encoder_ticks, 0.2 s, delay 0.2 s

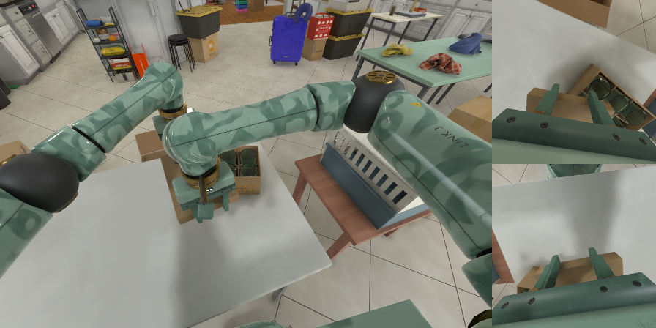R joints 99 11 -97 104 123 -101 110, 387 13 943, -5 -1 -100, -25 97 0, 55. L joints 84 5 -66 52 104 -121 -82, 617 74 945, 4 1 -100, 25 -97 0, 55. Torso joints 308. Base. Head -12 47. Camera 156 -17 1343, 66 -14 -74, -21 -98 0
3169,2170,948,3230,3448,895,3295,55,3005,2108,1302,2644,3230,673,1110,55,308,0,0,2048,1908,2586

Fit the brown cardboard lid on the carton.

3145,2264,978,3231,3437,848,3068,55,3019,2088,1296,2592,3237,683,1235,54,308,0,0,2048,1909,2586
